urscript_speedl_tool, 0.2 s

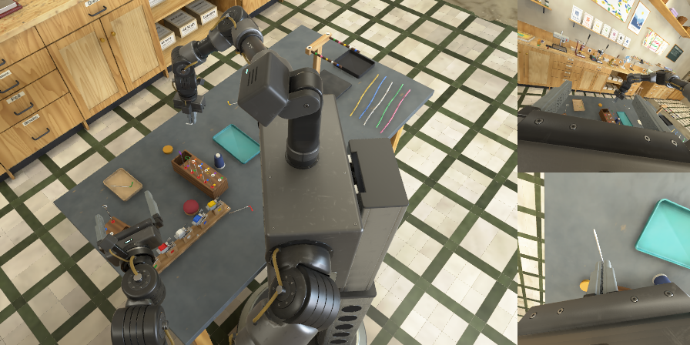R -306 1198 1155, -5 100 1, 97 5 -24, 2. L -334 803 503, -38 7 92, 90 -17 39, 110. Base. Camera 1292, -3 80 60, 100 4 0

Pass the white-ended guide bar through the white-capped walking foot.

speedl(in_tool([-0.184, 0.002, -0.136, 0.26, 0.05, -0.38]), a=5) # right
rq_move(255) # right
speedl(in_tool([0.000, 0.000, 0.000, 0.00, 0.00, 0.00]), a=5) # left
rq_move(0) # left
set_base([0.000, 0.000, 0.00])
